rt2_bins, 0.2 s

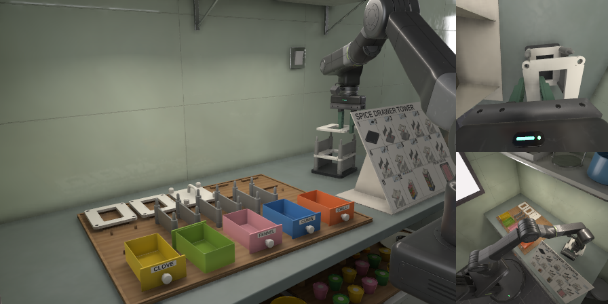R 649 -401 169, 0 1 -100, 98 19 0, 29. Base. Camera -141 702 410, 79 -57 -24, -59 -80 -3

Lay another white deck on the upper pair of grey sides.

0 126 134 120 128 128 128 254 128 128 128
